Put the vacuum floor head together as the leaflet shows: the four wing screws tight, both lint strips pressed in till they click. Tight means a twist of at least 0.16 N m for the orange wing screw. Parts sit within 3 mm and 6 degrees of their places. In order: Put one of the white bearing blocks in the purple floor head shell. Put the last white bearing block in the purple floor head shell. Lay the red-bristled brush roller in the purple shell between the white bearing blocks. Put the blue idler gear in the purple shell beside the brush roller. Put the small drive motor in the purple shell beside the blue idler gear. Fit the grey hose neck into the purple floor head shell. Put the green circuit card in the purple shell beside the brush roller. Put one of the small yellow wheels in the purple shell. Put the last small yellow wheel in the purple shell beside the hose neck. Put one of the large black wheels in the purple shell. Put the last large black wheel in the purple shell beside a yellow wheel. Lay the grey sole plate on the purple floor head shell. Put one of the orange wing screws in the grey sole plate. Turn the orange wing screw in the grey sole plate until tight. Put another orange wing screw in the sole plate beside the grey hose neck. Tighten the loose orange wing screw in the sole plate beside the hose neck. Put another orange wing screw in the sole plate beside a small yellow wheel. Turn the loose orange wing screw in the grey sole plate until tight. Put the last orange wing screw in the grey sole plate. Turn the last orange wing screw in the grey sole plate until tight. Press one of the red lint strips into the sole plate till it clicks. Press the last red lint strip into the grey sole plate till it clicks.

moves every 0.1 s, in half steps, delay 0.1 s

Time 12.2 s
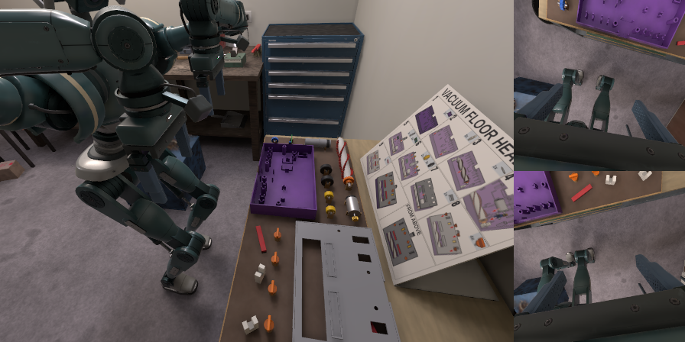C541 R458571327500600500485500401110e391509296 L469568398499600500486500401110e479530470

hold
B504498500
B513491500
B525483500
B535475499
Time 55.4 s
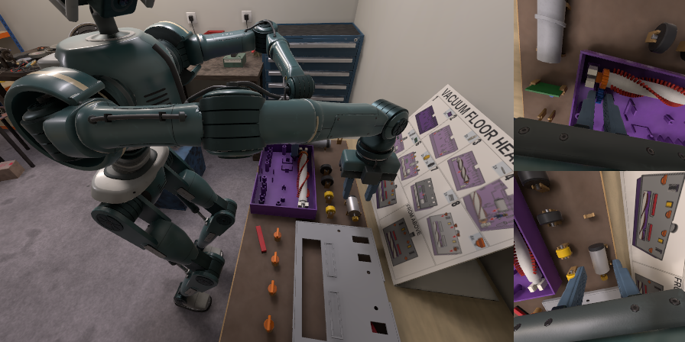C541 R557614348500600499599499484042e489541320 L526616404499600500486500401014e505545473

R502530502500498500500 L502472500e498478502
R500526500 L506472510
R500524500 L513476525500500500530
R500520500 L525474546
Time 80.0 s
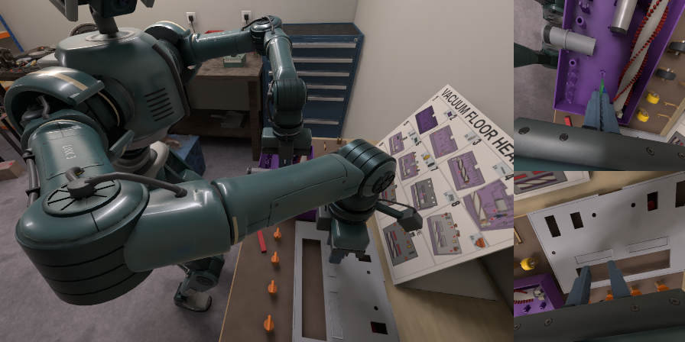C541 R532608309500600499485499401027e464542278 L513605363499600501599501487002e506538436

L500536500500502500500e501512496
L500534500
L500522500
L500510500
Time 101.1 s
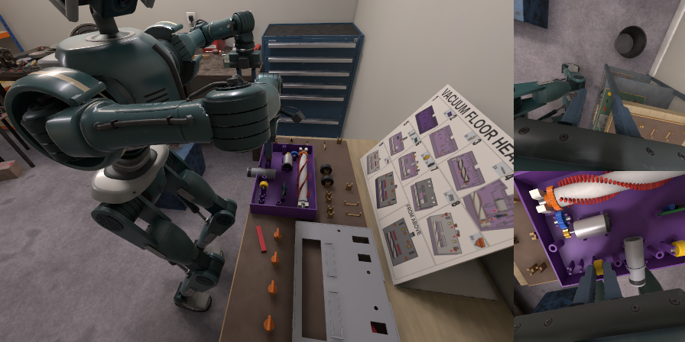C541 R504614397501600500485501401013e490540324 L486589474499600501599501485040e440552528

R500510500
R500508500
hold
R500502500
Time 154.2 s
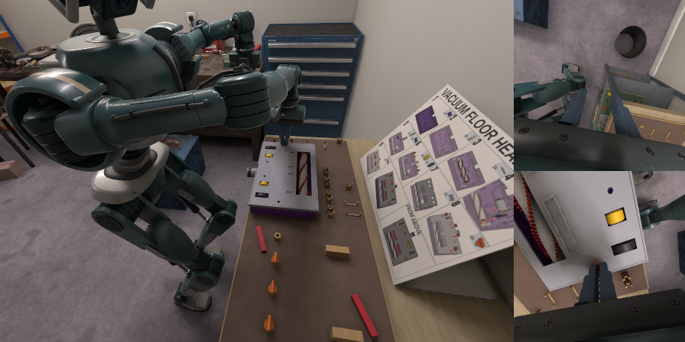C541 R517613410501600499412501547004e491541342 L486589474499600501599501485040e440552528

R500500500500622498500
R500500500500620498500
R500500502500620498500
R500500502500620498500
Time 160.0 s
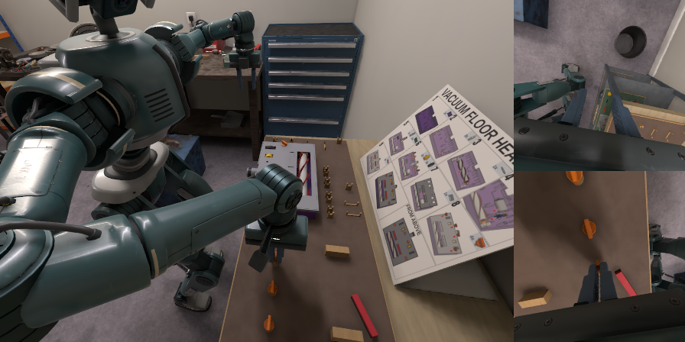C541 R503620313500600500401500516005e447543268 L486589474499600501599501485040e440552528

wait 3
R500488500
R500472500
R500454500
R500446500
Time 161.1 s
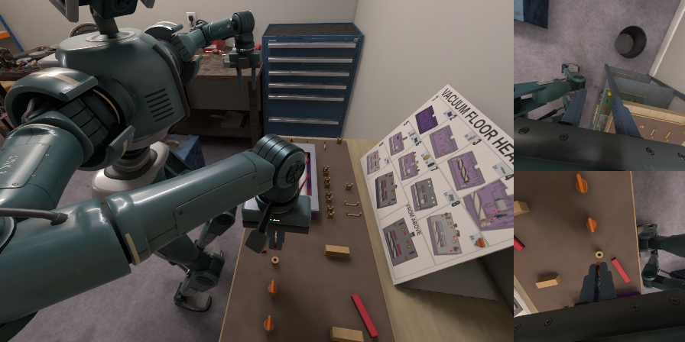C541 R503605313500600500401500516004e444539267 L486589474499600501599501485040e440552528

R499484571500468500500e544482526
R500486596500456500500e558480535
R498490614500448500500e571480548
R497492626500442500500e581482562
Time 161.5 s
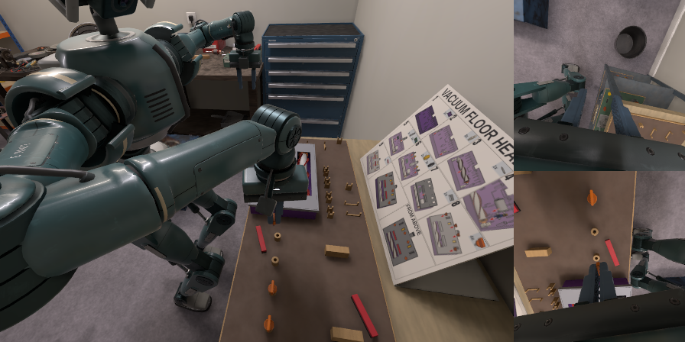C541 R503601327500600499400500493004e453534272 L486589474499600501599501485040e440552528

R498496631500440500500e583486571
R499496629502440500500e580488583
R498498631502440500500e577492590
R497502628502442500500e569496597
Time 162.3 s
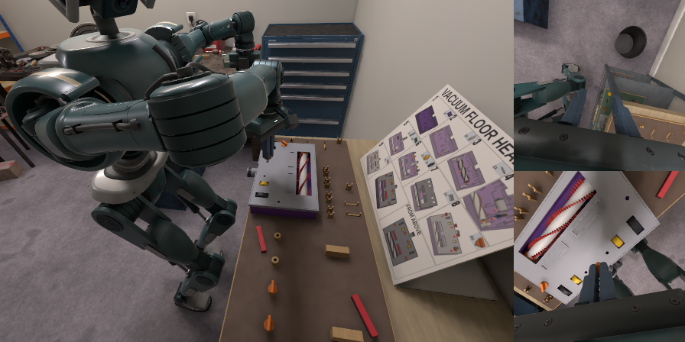C541 R502600379501600499438499422004e483531308 L486589474499600501599501485040e440552528

R502514539500482498500
R499520522500490500500
R500526508500496500500
R502530502
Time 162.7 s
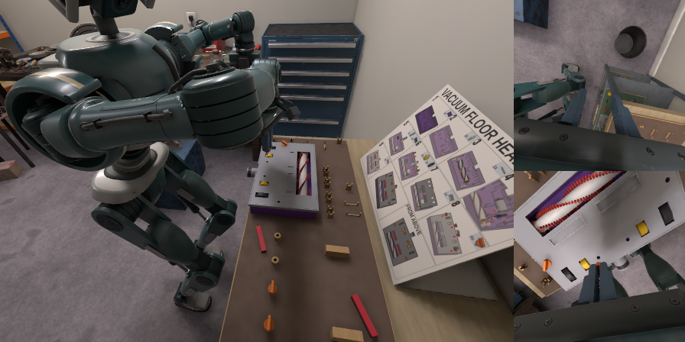C541 R502604389500600499452499412004e487534317 L486589474499600501599501485040e440552528

R500526500
R500518500
hold
R500504500
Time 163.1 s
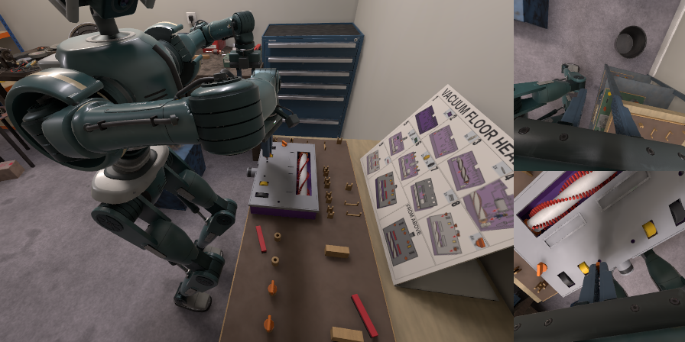C541 R502609389501600499452500413004e488536317 L486589474499600501599501485040e440552528

hold
hold
hold
R500502498
R500506498500498500500
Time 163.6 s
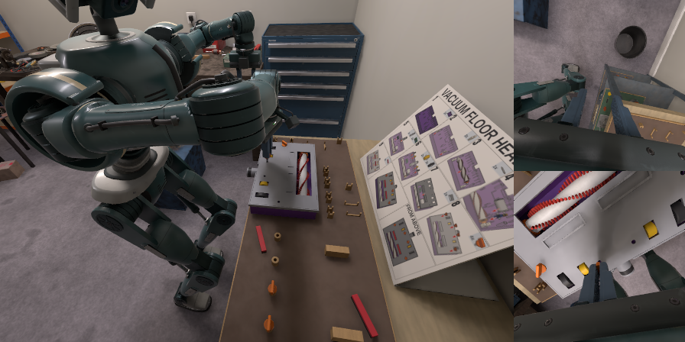C541 R502609389501600499452500413004e488537317 L486589474499600501599501485040e440552528

R500508498
R500506500
R500508500
R500510500
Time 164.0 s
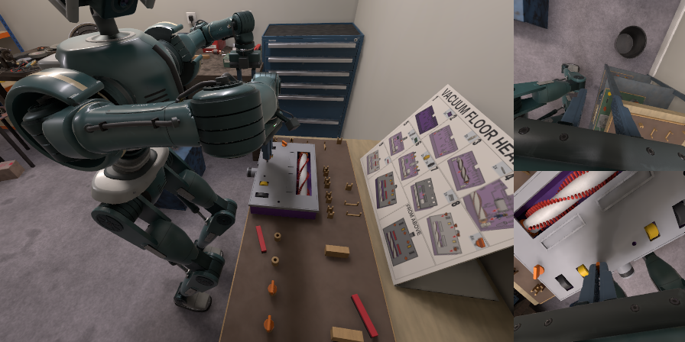C541 R502611389501600499452500412004e488537317 L486589474499600501599501485040e440552528

R500510500
R500510500
R500508500
R500506500
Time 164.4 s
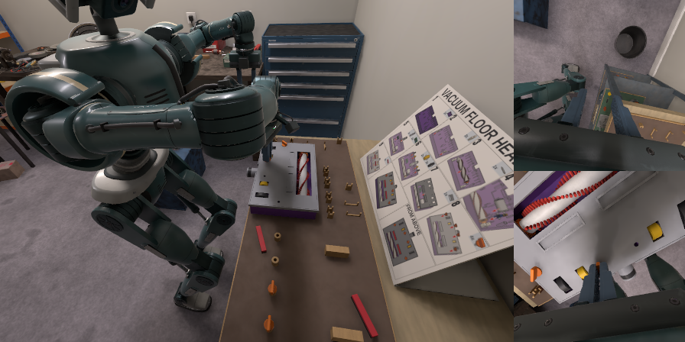C541 R502613389500600499452500412004e488539318 L486589474499600501599501485040e440552528

hold
hold
R500502500500550500500
R500502500500600500500e499488504
R500502500500622498500
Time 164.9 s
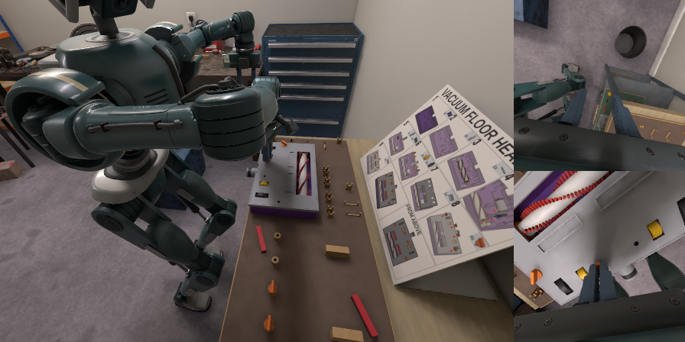C541 R502613389500600499433500426004e488538318 L486589474499600501599501485040e440552528

R500502500500622498500
R500502500500624500500
R500502500500624500500
R500502500500624498500
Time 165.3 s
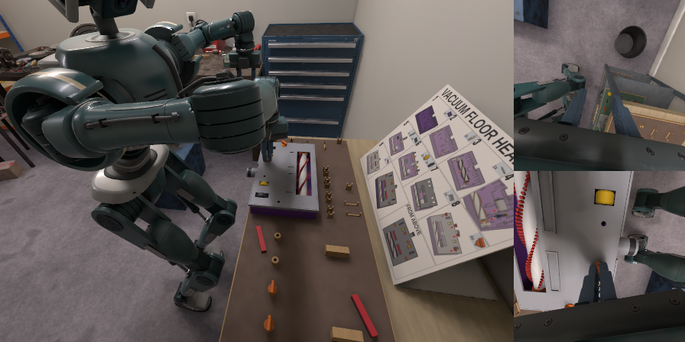C541 R502613389500600499400500505004e488536319 L486589474499600501599501485040e440552528

R500502500500624498500e499486506
R500502502500622498500
R500502502502624498500
R502502502502622498500e497482505
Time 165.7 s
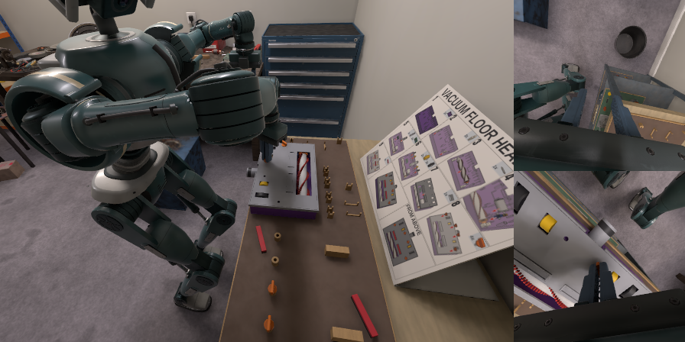C541 R502613389500600499443501582004e488533320 L486589474499600501599501485040e440552528

R502502502502622498500
R502502502500624498500
R502502502500606498524
R502502500500524498500
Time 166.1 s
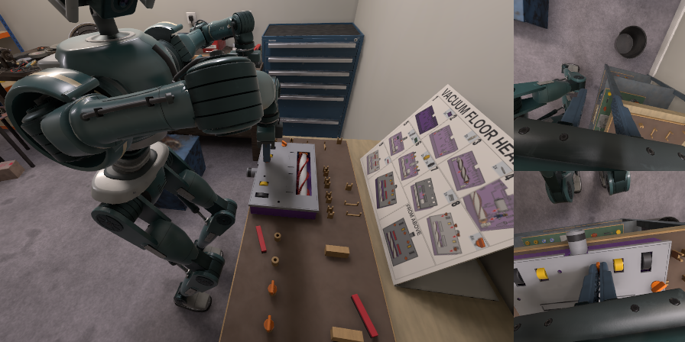C541 R502613389500600499527501596005e487530321 L486589474499600501599501485040e440552528

R502500500500432500500
R500498498500388500500
R500498500500378500500e501510494
R500498500500376500500
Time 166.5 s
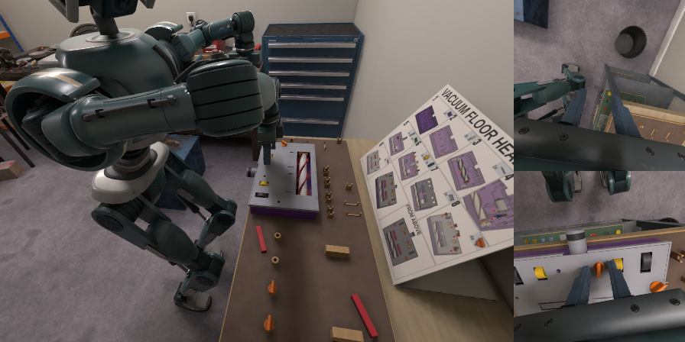C541 R502613389500600500482500598028e488532320 L486589474499600501599501485040e440552528

R500500500498376500500
R500500500500378500500
R500500500500378500500
R500500498500378500500e500506498
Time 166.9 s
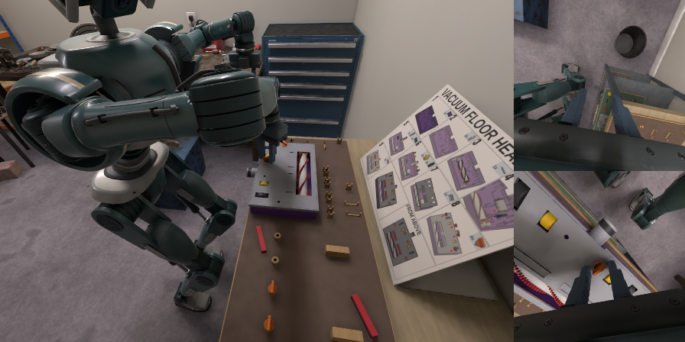C541 R502613389500600500417501556028e488535319 L486589474499600501599501485040e440552528

R500500500500378500500
R500500500500378500500
R500500500498376500472
R500500498498376500500
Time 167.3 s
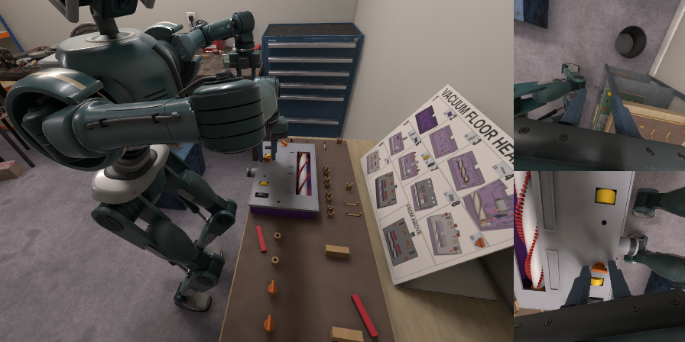C541 R502613389501600500404501471028e488537318 L486589474499600501599501485040e440552528

R500500500500394500500
R500500500500478500500e500498500
R500500500500566500500
R500500500500612500500
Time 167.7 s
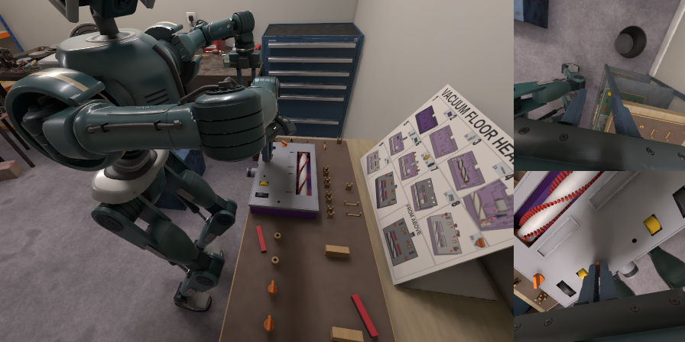C541 R502613389501600499433500426004e488538318 L486589474499600501599501485040e440552528

R500500500500624500500
R500500502502624500500e499486506
R500500502502624500500
R502500502500624498500
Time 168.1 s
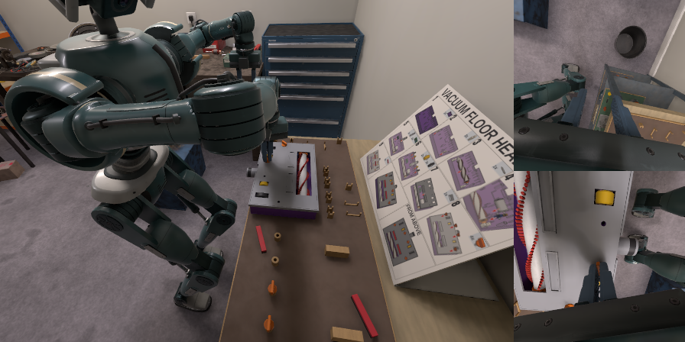C541 R502613389500600499400500506004e488535319 L486589474499600501599501485040e440552528

R502500502500622498500
R502500502502624498500
R502500502502622498500
R502500502502624498500e497482505
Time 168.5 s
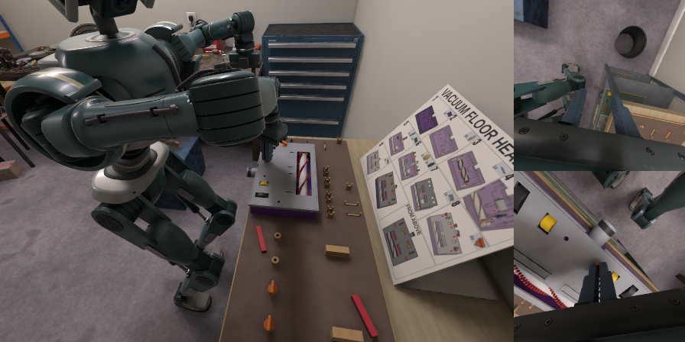C541 R502613389500600499443501582004e488533319 L486589474499600501599501485040e440552528

R502500502500622498500
R502500502500622498500
R502500500500614498500
R502500500500574498500
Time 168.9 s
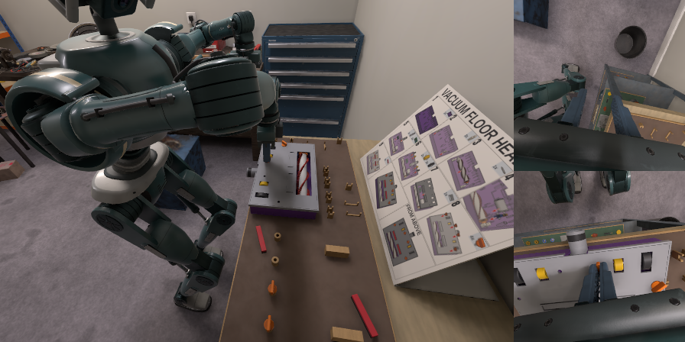C541 R502613389500600499517501599004e488531321 L486589474499600501599501485040e440552528

hold
hold
R502500500500500498500
hold
R502500500500492498524
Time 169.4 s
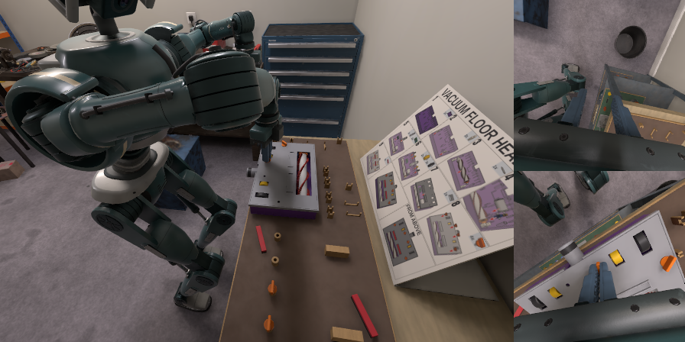C541 R502613389500600500548500588004e487530321 L486589474499600501599501485040e440552528

R502500500500450498500
R500500500498406500500
R500500500498382500500e502510498
R500500500500376500500
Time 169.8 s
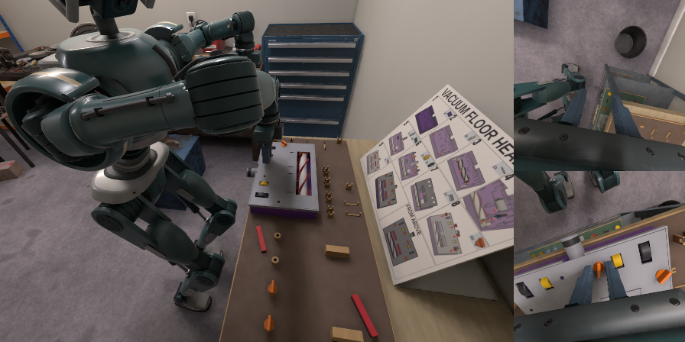C541 R502613389500600500515500599025e488531320 L486589474499600501599501485040e440552528

R500500500500378500500
R500502498500378500500
R500500500500378500500
R498500500498378500500e501508496
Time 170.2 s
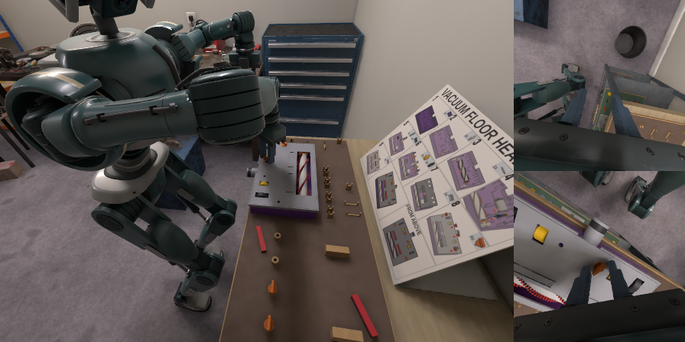C541 R502613389501600500424501565028e488535319 L486589474499600501599501485040e440552528

R500500500498378500500
R502500500500376500500
R500500500500378502500
R500500498500376502472e500506498
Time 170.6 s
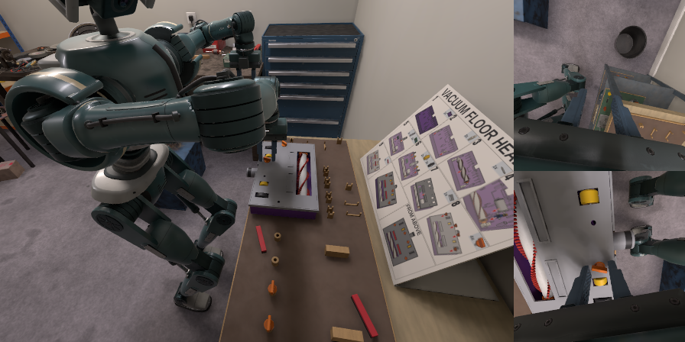C541 R502613389501600500400501493028e488537318 L486589474499600501599501485040e440552528

R500500500500376500500
R500500500500394500500
R500500500500478500500
R500500500500566500500
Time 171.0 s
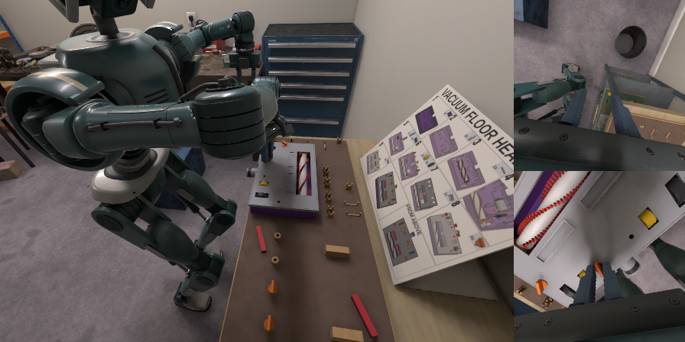C541 R502613389500600500443500418005e488538318 L486589474499600501599501485040e440552528

R500500500500614500500
R500500500500624500500e499484506
R500500500500624500500
R500500500500622498500
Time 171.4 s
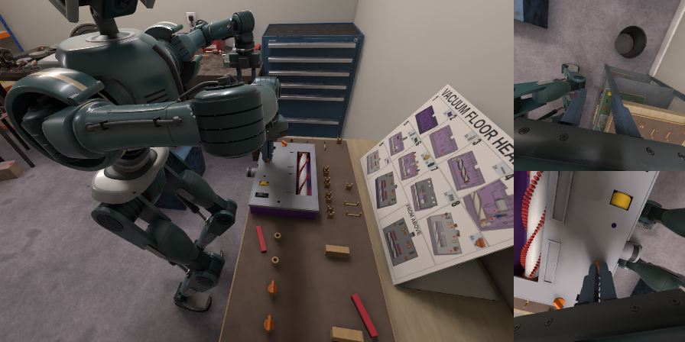C541 R502613389500600500401500484004e488536318 L486589474499600501599501485040e440552528

R500500500500622498500
R500500500500624500500
R502500500500624500500
R502500500500624500500
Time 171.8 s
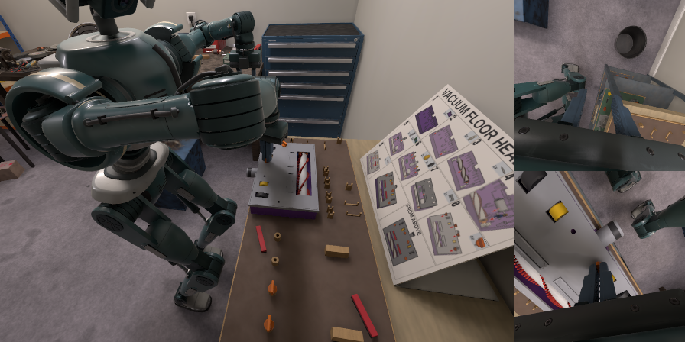C541 R502613389500600499418501558004e488535319 L486589474499600501599501485040e440552528

R502500500500622498500e497480505
R502500500500622498500
R502500502500622498500
R502500502500608498524
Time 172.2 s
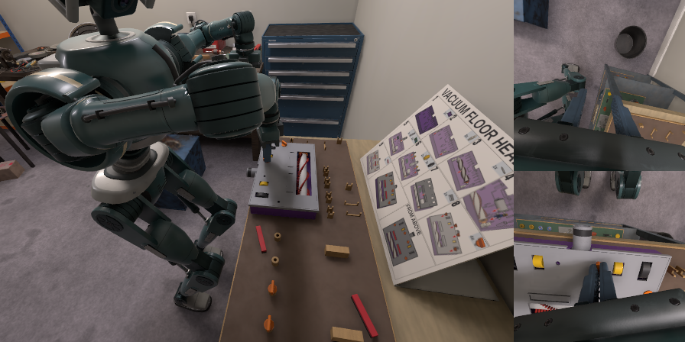C541 R502613389500600499494501600004e488532320 L486589474499600501599501485040e440552528

R502500500500524498500
R500500500500432500500
R498500500500386500500e501510494
R500500500500380500500
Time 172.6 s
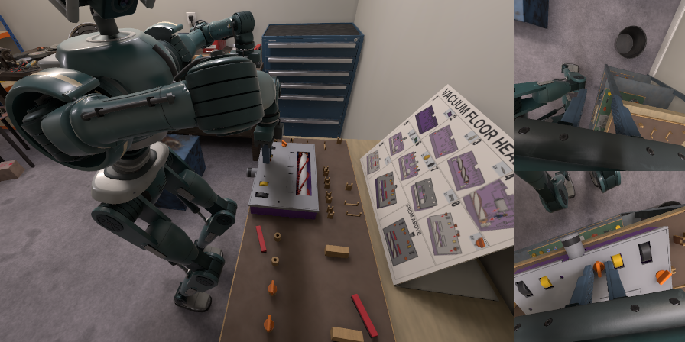C541 R502613389500600500504500600028e488532320 L486589474499600501599501485040e440552528

R500500500498378500500
R500502498500376500500
R500500500500376500500
R500500500500378500500e501508496
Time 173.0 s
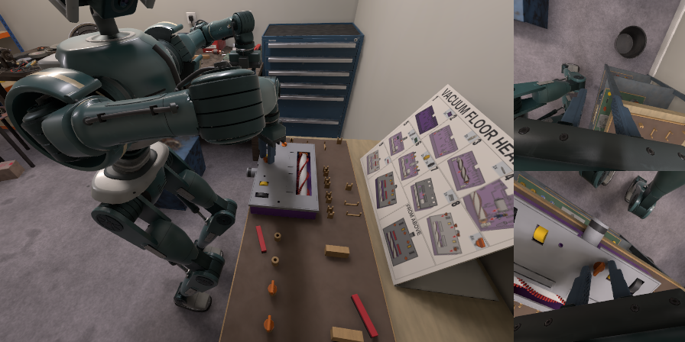C541 R502613389501600500432501574028e488534319 L486589474499600501599501485040e440552528

R500500500500376500500
R500500498500376500500
R500500500498376500500
R500500500498378500472
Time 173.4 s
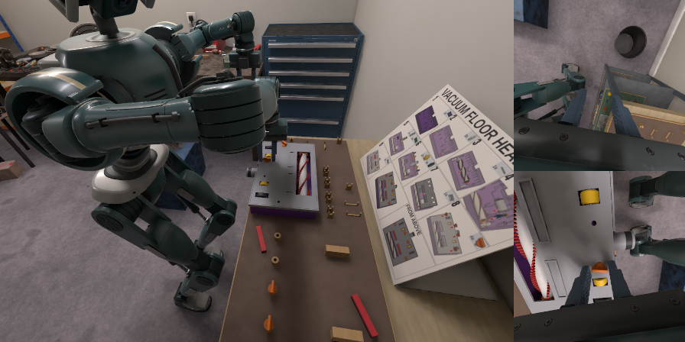C541 R502613389501600500402501481028e488537318 L486589474499600501599501485040e440552528

R500500500500378502500e500506498
R500500500500386502500
R500500500500428500500
R500500500500474500500
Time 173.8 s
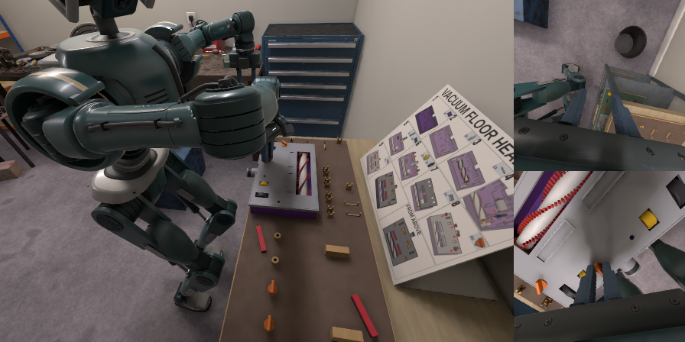C541 R502613389500600499448500415005e488539318 L486589474499600501599501485040e440552528

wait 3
R500500500500500500500
hold
hold
R500500500500550500500
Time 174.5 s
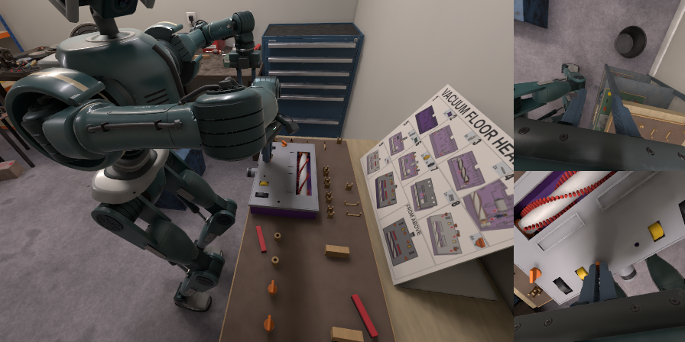C541 R502613389500600499452500412004e488539318 L486589474499600501599501485040e440552528

R500500500500600500500
R500500500500620500500
R500500500500622498500e499484506
R500500500500622498500
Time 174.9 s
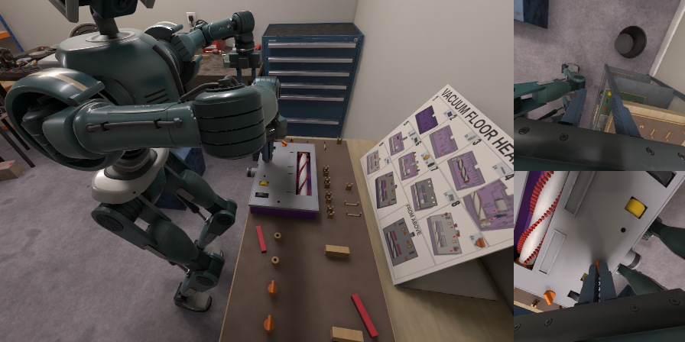C541 R502613389500600499407500462004e488537318 L486589474499600501599501485040e440552528

R500500500500622498500
R500500500500624500500
R502500502500622500500
R502500502500624498500
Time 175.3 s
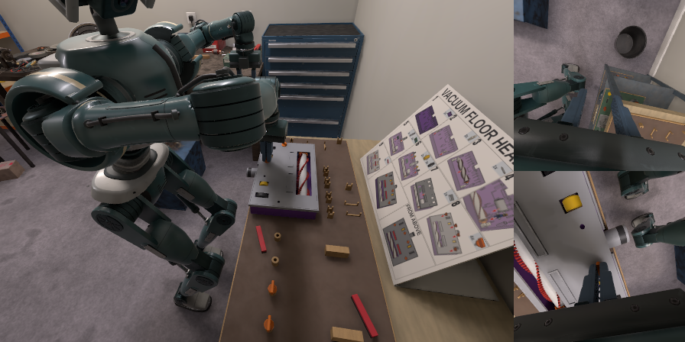C541 R502613389500600499413501549004e488535319 L486589474499600501599501485040e440552528

R502500502500622498500e497482503
R502500500502622498500
R502500500502624498500
R502500500500624498500
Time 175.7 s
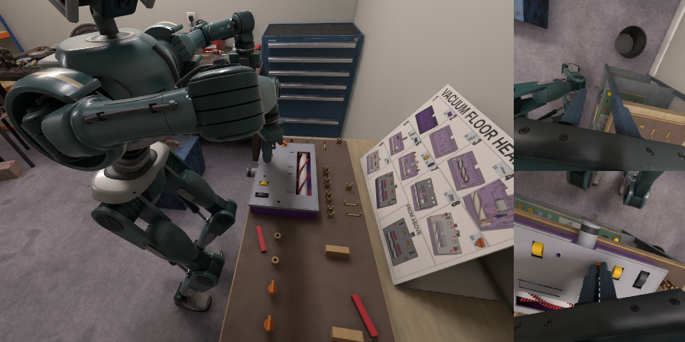C541 R502613389500600500484500599004e488532320 L486589474499600501599501485040e440552528

R502500500500606498524
R502500500500522498500
R500500500498432500500e500502498
R500500500498386500500
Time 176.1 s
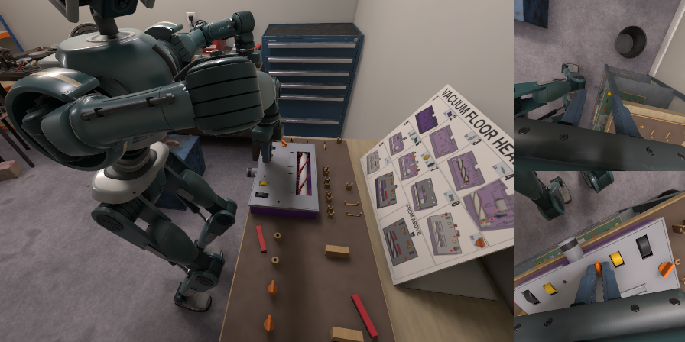C541 R502613389501600500533500594015e487531320 L486589474499600501599501486040e440552528

R500500502500380500500
R500502500500378500500
R500502498500376500500e501510496
R500500498500378500500
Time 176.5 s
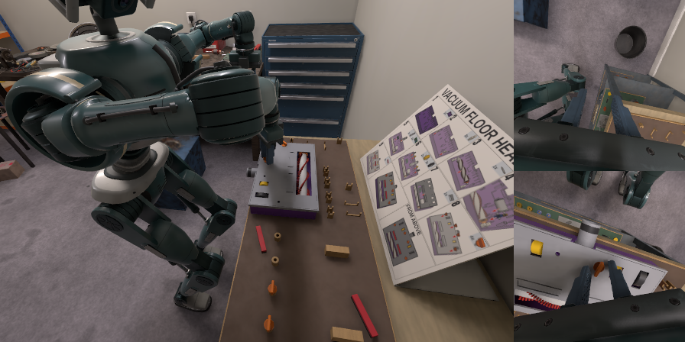C541 R502613389501600500441501581028e488534319 L486589474499600501599501485040e440552528

R500500500498378500500
R500500500498376500500
R500500500500378500500
R500500498500376502500
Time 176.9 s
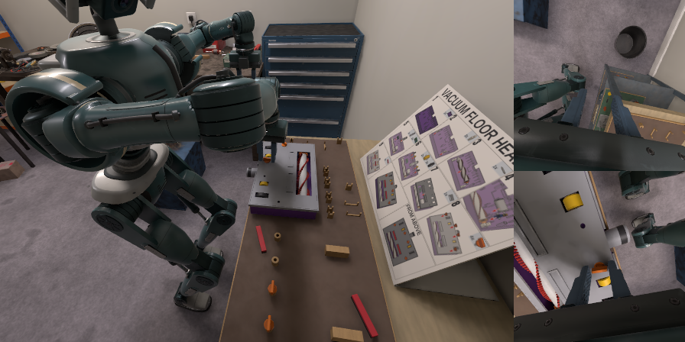C541 R502613389501600499400501504028e488537318 L486589474499600501599501485040e440552528

R498500500500376502472e500506498
R500500502500378500500
R500500500500394500500
R500500500500478500500
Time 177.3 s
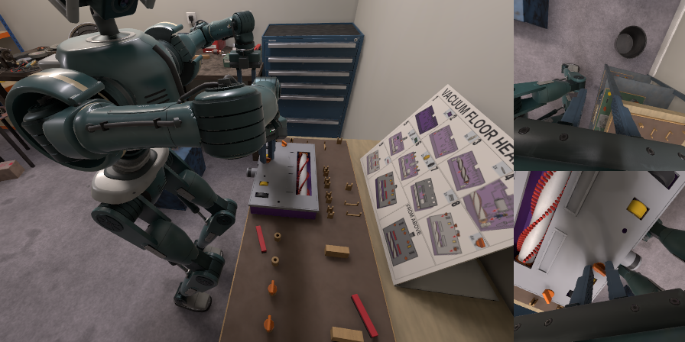C541 R502613389501600500434500425012e488539318 L486589474499600501599501485040e440552528

R500500500500568500500
R500500500500612500500e499486504
R500500500500622500500
R500500500500624500500
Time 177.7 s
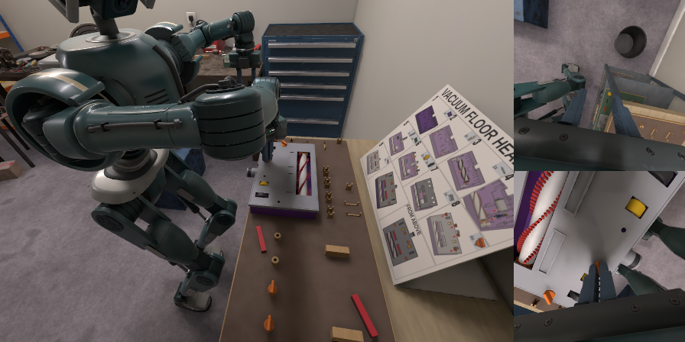C541 R502613389500600500408500462004e488537318 L486589474499600501599501485040e440552528

R500500500500624500500
R500500500500622500500
R500500500500624498500
R502500500500624498500e498484508
